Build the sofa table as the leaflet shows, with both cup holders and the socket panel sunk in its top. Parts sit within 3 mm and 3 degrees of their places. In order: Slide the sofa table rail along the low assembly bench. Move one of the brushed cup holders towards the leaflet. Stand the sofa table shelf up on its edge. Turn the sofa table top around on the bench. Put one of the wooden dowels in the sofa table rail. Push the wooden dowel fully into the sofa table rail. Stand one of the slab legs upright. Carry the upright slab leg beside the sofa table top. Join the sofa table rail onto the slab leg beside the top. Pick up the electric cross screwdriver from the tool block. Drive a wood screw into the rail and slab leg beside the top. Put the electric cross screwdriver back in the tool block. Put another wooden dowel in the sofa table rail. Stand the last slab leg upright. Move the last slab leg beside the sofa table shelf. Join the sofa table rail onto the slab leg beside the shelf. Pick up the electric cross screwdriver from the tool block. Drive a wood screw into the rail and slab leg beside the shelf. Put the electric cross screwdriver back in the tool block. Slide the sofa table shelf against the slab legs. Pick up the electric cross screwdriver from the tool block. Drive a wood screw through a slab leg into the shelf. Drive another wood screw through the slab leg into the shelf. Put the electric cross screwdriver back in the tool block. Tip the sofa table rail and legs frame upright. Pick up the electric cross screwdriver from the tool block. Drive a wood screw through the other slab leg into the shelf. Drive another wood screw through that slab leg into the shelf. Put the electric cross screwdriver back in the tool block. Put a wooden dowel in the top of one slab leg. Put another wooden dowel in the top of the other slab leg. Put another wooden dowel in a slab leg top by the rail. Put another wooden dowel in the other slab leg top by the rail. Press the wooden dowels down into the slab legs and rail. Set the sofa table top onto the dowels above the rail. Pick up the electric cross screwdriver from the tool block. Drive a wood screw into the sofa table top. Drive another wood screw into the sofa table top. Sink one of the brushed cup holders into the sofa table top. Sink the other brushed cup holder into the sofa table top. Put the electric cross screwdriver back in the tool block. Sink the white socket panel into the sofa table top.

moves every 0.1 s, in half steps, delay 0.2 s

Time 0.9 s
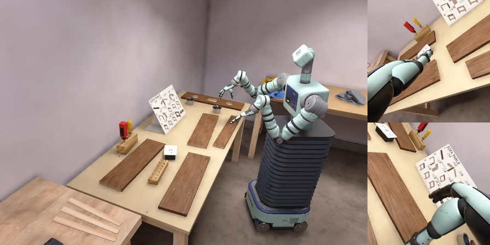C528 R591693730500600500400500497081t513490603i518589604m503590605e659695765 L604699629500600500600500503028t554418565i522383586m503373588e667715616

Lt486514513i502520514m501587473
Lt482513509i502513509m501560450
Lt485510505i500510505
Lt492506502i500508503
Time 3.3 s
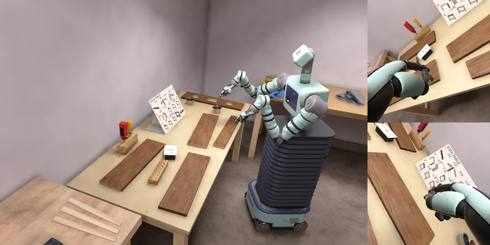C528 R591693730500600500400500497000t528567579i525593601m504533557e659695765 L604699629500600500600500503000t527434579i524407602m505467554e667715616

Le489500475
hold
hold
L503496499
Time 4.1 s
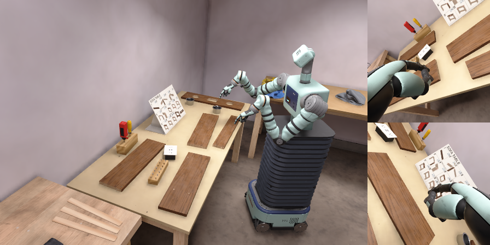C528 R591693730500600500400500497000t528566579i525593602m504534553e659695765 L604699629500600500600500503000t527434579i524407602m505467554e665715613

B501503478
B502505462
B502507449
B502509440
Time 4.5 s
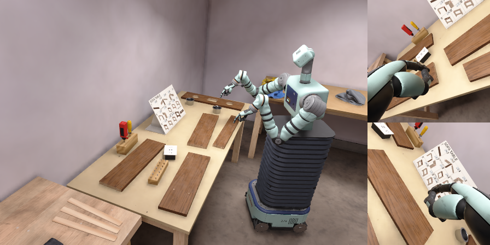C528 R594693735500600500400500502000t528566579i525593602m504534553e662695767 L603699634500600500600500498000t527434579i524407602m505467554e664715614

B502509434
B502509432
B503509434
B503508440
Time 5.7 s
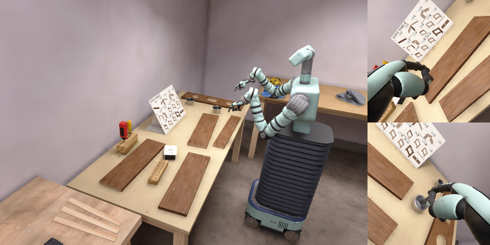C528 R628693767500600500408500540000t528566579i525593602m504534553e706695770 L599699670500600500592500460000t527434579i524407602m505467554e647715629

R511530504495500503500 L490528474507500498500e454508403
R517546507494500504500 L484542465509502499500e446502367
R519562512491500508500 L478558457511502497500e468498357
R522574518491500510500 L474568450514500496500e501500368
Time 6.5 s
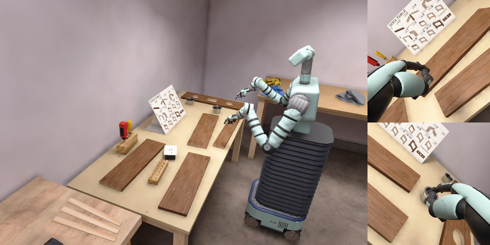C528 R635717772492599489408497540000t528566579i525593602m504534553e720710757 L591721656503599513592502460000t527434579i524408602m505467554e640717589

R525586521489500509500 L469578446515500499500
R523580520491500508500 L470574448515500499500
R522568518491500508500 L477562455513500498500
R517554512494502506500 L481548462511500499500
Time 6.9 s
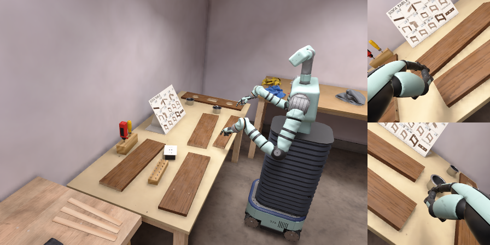C528 R640737776486597479409495540000t528566579i525593602m504534553e730716748 L584738645506597524591505459000t527434579i524408602m505467554e649716573

R512538508497502503500 L487534475
R509522505497500501500 L493522483504500501500
R506508502499500502500e499504491 L497510491
hold
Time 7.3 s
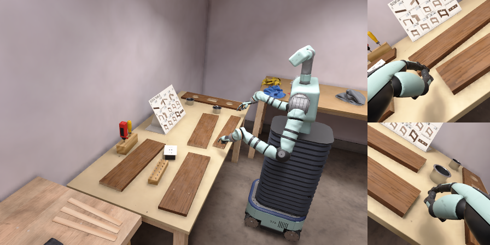C528 R643748779482595475409494541000t528566579i525593602m504534553e734718744 L580748638507595530591507459000t527434579i524408602m505467554e653715567

hold
hold
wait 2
R501494498 L502494501
hold
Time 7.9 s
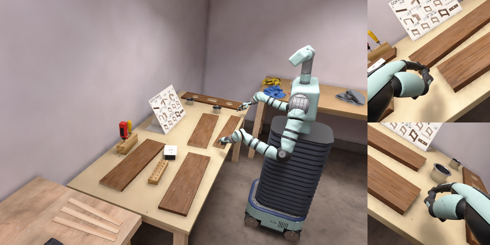C528 R643749779481595475409493541000t528566579i525593602m504534553e734718743 L580749637506595531591507459000t527434579i524408602m505467554e654715566

hold
hold
R501504498 L502504501
R501512496 L504512501
R499524496 L504524501
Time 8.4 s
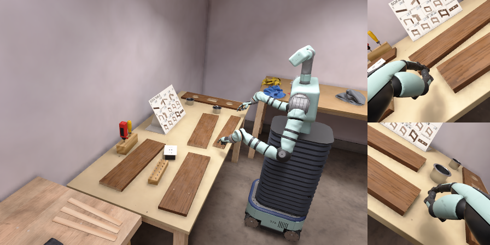C528 R643749779481595475409493541000t528566579i525593602m504534553e734718743 L580749637506595531591507459000t527434579i524408602m505467554e654715566

R499534496 L503532503
R498538493498500499500 L504536508
R497536491 L504536508
R496526486 L505526510
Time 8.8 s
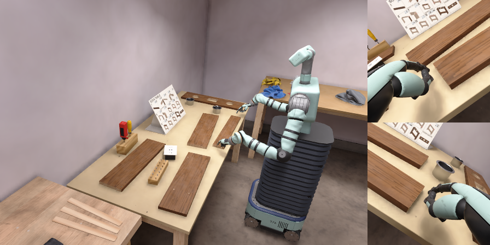C528 R643754778481595475409493541000t528566579i525593602m504534553e733719741 L580754638506595531591507459000t527434579i524408602m505467554e655716568

R495516484 L508514513
R495506484 L510506516500500500500
R494498486 L508500515
R495498488 L505496510i500499499
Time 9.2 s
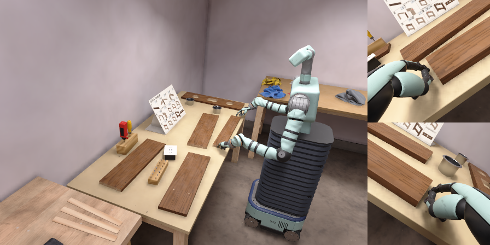C528 R642761776482595474409494541000t528566579i525593602m504534553e732720738 L581761641506595531591507459000t527434579i524408602m505467554e656718571

R497498489 L506498508i502499499
Ri503500500 Li503500500
Ri505499500 L503498505
R497500495i506499501
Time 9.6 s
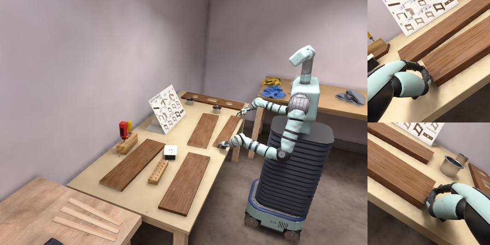C528 R641761774481595474409493542000t528566579i520593602m504534553e732721737 L582761643506595531591507460000t527434579i520407602m505467554e657719572

Ri507499501 Li505501500
R498498493500496500500i507498501 Li506501500
R499498489i508499500 L503498499i507501500
R499498483e497504489 L504498493
R500498475i509499500 L507496483i508502501
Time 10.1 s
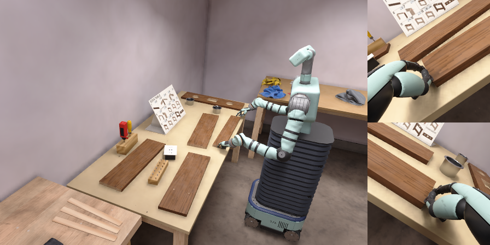C528 R641761774481595474410493542000t528566579i520593602m504534553e732721736 L582761643506595531592507460000t527434579i520407602m505467554e657719573

R500498466i509496501 L509496473i508503501
R503496457i510497500 L511496466
R503496451i508497501 L512496462i509503501
R505498447i509497501 L512498458500502500500
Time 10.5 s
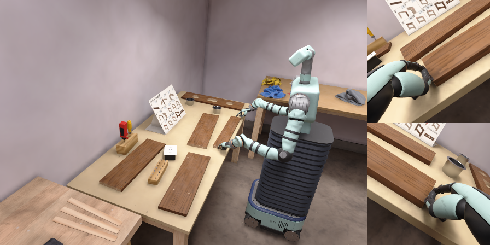C528 R641761770481595475410493542000t528566579i521595601m504534553e732722733 L583761639506595531592507461000t527434579i521407602m505467554e658718569

R503498444i509496501 L512498456i509503500
R504498442i509496500 L513496454i510503500e514482464
R504496442500492500500i510496500e517502480 L513498454i510503500e513482466
R503498444i510496501e521498494 L512498456i510503500
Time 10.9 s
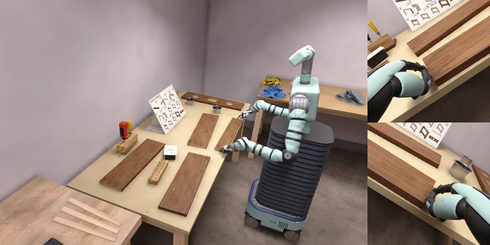C528 R642761760481595475410493543000t528566579i521594602m504534553e735724726 L584761628506595531592507462000t527434579i522407602m505467554e662714562

R502498448i510495501e519498494 L513496460i510503500
R502498454i511495501e518496497 L510496468i511503500
R500498460e516494509 L510496476i510503500
R500498468497492501500i511495501 L509496484500504500500i510503500
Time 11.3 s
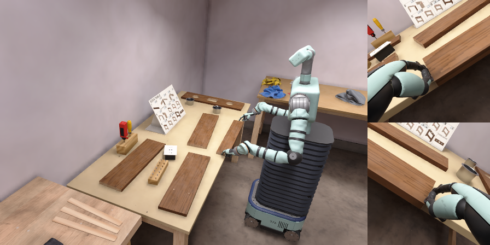C528 R643761750481595475410493542000t528566579i521593601m504534553e739724721 L586761617505595530592507462000t527434579i523408602m505467554e665710554

R501498477 L509496492
R499498485i512494501 Li511502500
hold
Ri513494501 Li511503501
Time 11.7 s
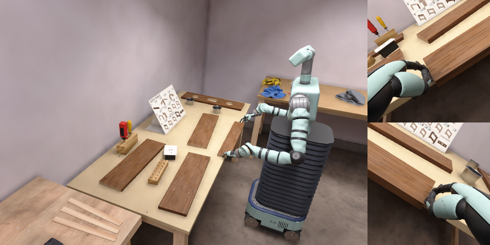C528 R644761745481595475409493542000t528566579i521592602m504534553e742723721 L587761612505595531592507463000t527434579i523409602m505467554e667708551

Ri513495501 Li511503500
Ri514495501 L504496508
R499498491 L503498505i511502499
R501498496i514495500 L501496503
R503496503i513496500 L501496498i511502500
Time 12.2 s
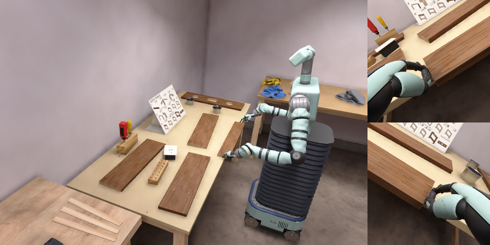C528 R644761745481595475409493542000t528566579i523591602m504534553e742723721 L587761612505595530593507463000t527434579i523408602m505467554e667707551

R506494508 L499492491
R506482513i509499499 L496482486
R508468515i506500499 L494466486i508501499
R510444516i502501499 L496442486i504500499
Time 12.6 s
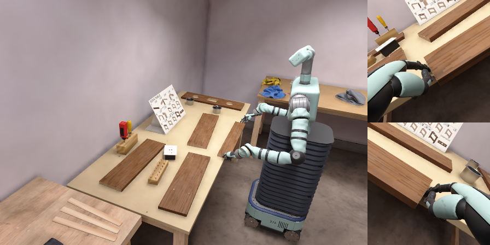C528 R645761746481595474409493541000t528566579i529588603m504534553e743723723 L586761610506595531592507462000t527434579i527409602m505467554e666706550

R506426513i493504499 L497426489i495498500
R504434508i490505500 L498432493i492498500
R503452503i491504500 L501452496i492498500
R504474501 L501474498i495499500
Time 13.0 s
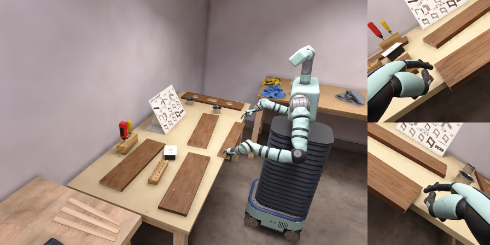C528 R646752749482595474408493539000t528566579i535587602m504534553e744721729 L585752607506595531592507461000t527434579i535410602m505467554e664700544

R502490501 Li496499500
L502494501
R502498501 L502496501i499500500
hold
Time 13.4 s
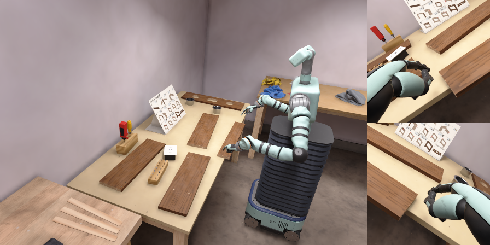C528 R646744750482595474408493539000t528566579i525592602m504534553e744720731 L585744606506595530592507460000t527434579i526408602m505467554e663697541

hold
hold
R504498501
hold
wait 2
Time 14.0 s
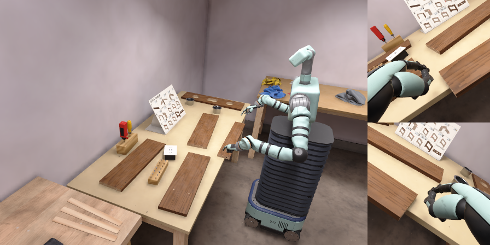C528 R646744750482595474408493539000t528566579i525592602m504534553e744720732 L585744606506595531592507460000t527434579i524408602m505467554e663697541

B503498504
B512494516
B525489533
B537484548
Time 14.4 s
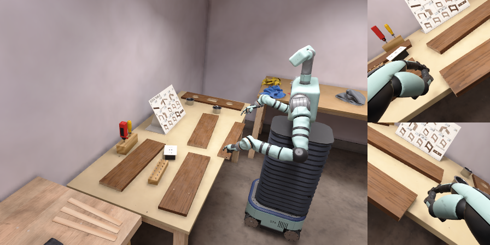C528 R645743750482595474408493538000t528566579i525592602m504534553e743720732 L585744605506595531592507461000t527434579i524408602m505467554e663697542

R491506510 B545481558
B549480563
B549480563
B545481558
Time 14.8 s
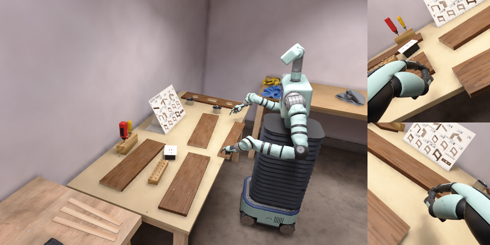C528 R616744752486595471403493523000t528566579i525592602m504534553e720720748 L580744601501595531597507476000t527434579i524408602m505467554e667697548

B537484548
B525489534
B512494517
hold
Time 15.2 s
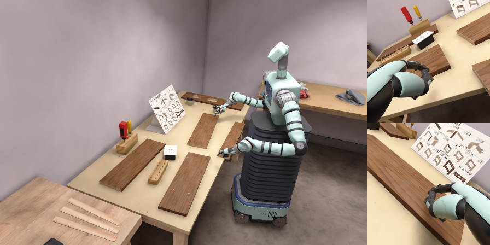C528 R586744750492595469400494507000t528566579i525592602m504534553e688720763 L575744594496595531600506492000t527434579i524408602m505467554e671696557

hold
hold
hold
hold
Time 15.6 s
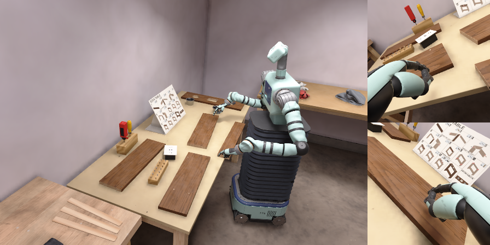C528 R585743749492595469400493505000t528566579i525592602m504534553e683720765 L576743592495595531600507494000t527434579i524408602m505467554e672696558

hold
hold
hold
Rt500499501
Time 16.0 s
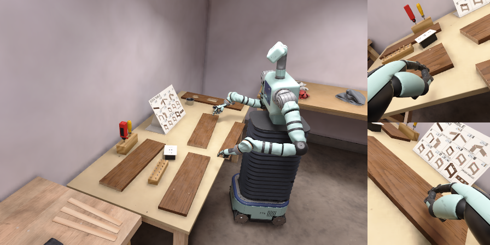C528 R584744749492595469400493505000t528566579i525592602m504534553e682720765 L575744593495595531600507494000t527434579i524408602m505467554e671697558

Rt500489512i498504498m500500507
Rt498461526i496510493m500510528
Rt490424520i495515490m499540543
Rt486419501i495514490m500571530
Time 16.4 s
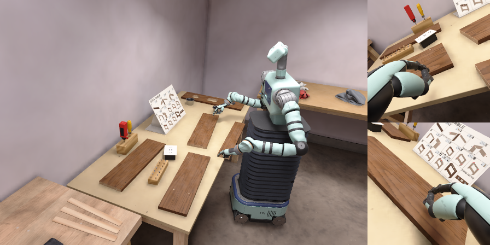C528 R584744749492595469400493505000t528564582i524593602m504533555e682720765 L575744593495595531600507494000t527434579i524408602m505467554e671697558

Rt488439486m500567508
Rt494469484m498541493
Rt497488491
Rt498496496m499505497
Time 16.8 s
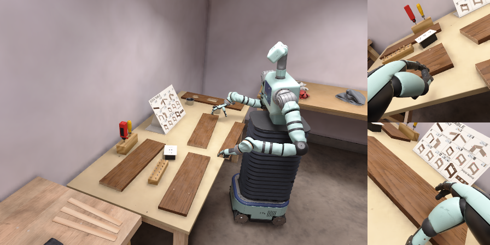C528 R584744749492595469400493505081t515475596i518610591m504602595e682720765 L575744593495595531600507494000t527434579i524408602m505467554e671697558

hold
Rt500500499
R501496504t500504503i500495504m500496504
R502496513502500501500t500505504i500494505m500495505
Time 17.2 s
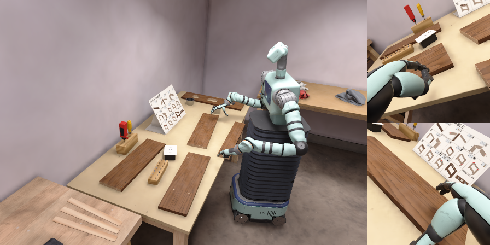C528 R584744749492595469400493505081t513469590i518610590m503611591e682720765 L575744593495595531600507494000t527434579i524408602m505467554e671697558

R502494526504500499500i500494505m500495504
R503492543507500498500i500495504m500494504
R504492560511500497500t500502501
R506490578514502496500t500502501
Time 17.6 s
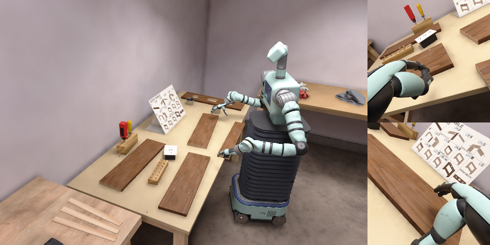C528 R584743753492595471400493505081t513473593i518604595m503606595e682719767 L575744593495595531600507494000t527434579i524408602m505467554e671697558

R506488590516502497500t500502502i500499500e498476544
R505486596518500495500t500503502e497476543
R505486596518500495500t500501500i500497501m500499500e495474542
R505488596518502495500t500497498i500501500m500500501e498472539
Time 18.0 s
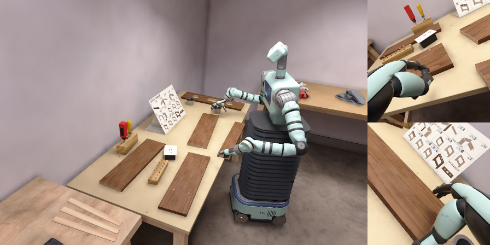C528 R585742771495598482400496505081t513476595i518601597m503602598e682715776 L575744593495595531600507494000t527434579i524408602m505467554e671697558

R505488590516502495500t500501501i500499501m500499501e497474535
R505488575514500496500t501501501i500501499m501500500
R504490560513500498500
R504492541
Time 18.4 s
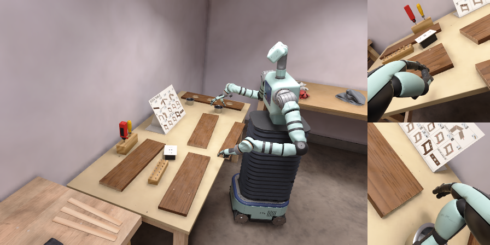C528 R586740792499600494400499505081t513476595i518600597m503601598e681709785 L575744593495595531600507494000t527434579i524408602m505467554e671697558

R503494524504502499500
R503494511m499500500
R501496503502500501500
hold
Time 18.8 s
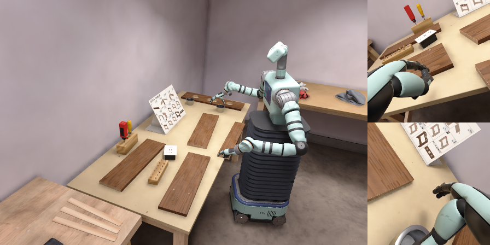C528 R586739801500600499400500506081t513477596i518601596m504601598e681706789 L575744593495595531600507494000t527434579i524408602m505467554e671697558

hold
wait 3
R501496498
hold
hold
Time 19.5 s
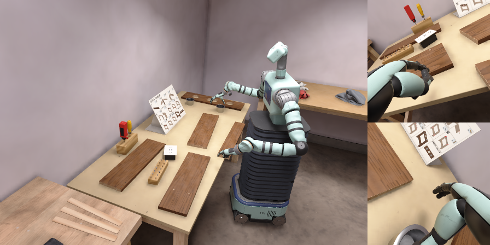C528 R586739801500600500400500506081t513477596i518601596m503601598e681706789 L575744593495595531600507494000t527434579i524408602m505467554e671697558

hold
B501498494
B503492480
B504486464
B505481450
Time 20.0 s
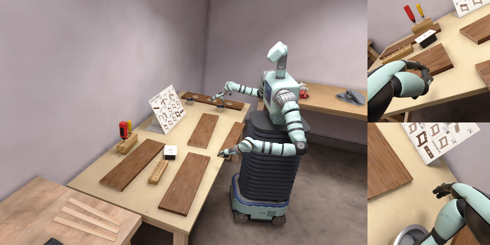C528 R587738801499600500400499506081t513477596i518601596m503601598e681706789 L575744594495595531600507493000t527434579i524408602m505467554e670697559

R502502507 B506477441
B507475437
B507475438
B506478444
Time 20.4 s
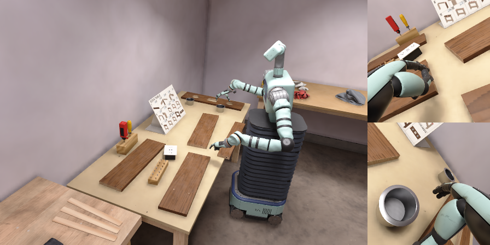C528 R604739821500600500402500521081t513477596i518601596m503601598e696706796 L562744618500595531598507479000t527434579i524408602m505467554e652697569

B505483455
B503489471
B501495488
hold
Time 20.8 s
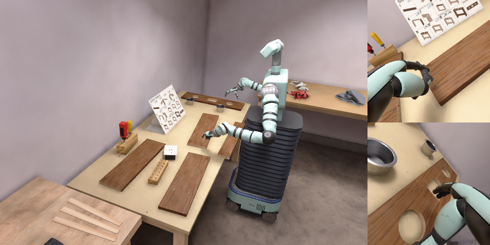C528 R628739842499600500407499537081t513477596i518601596m503601598e714706800 L552743649505595530593507463000t527434579i524408602m505467554e632697585

hold
hold
hold
hold
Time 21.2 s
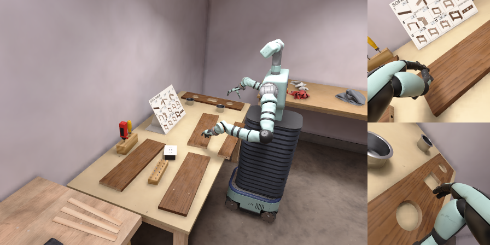C528 R632738844499600500408499539081t513477596i518601596m503601598e716706801 L551744652506595531592507461000t527434579i524408602m505467554e630696587

hold
hold
hold
R501494498 L501496498
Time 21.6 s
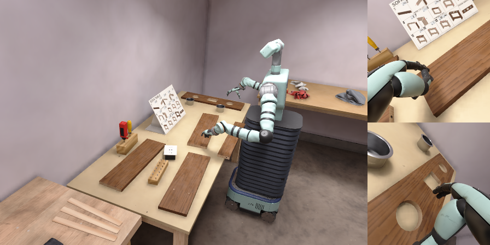C528 R631739844500600500408500539081t513477596i518601596m503601598e716706801 L551744652506595530592507461000t527434579i524408602m505467554e630697587

Re503504505 L502494501e497504495
R502496501e503512509 L502494501e496510492
Re505518512 Le495512490
Re505516516 Le494512487
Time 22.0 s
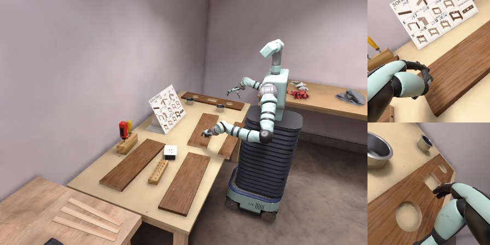C528 R631738844499600500408499539081t513477596i518601596m503601598e716706801 L551743652506595531592507461000t527434579i524408602m505467554e629697587

Re505516516 L501496498e494512487
R503496499e504516514 L503498499e495512490
R503498499e503512511 Le496510492
L502498501
